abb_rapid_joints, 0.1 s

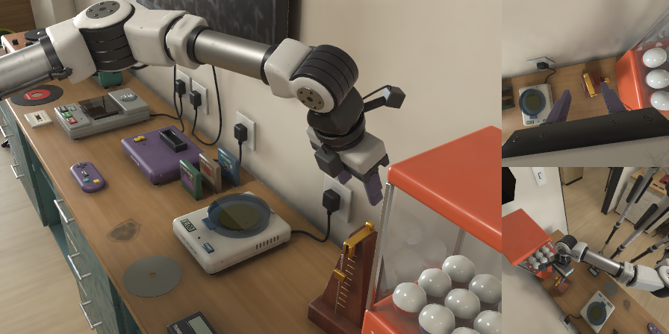R joints 44 104 94 73 101 85 -74, 417 -667 310, 34 -27 -90, -68 -73 -4, 55. Torso joints 637. Camera -269 -643 763, 83 18 -53, 21 -98 0
MoveAbsJ [43.9,103.9,94.3,72.8,100.9,84.7,-74.2], vmax, fine, tool0;
g_MoveTo 55.1;
Set_torso [636.8];

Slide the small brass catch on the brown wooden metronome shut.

MoveAbsJ [46.0,101.8,96.7,66.7,104.7,81.3,-76.2], vmax, fine, tool0;
